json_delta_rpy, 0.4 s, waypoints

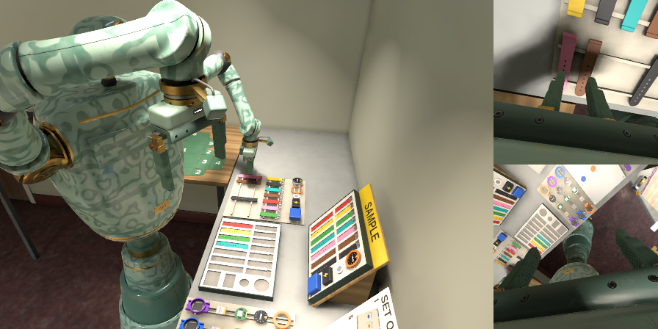R 463 -158 583, 3 0 -100, -10 -99 -1, 110. L 136 519 76, 0 0 -100, 40 -91 0, 31. Base. Camera 790 -491 885, -46 70 -55, 83 55 -1

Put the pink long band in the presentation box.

{"right": {"position": {"x": 0.4, "y": 0.1, "z": -0.1}}, "left": {"position": {"x": -13.7, "y": 14.2, "z": -27.8}, "rotation": {"roll": 0.1, "pitch": 0.1, "yaw": -0.1}}}
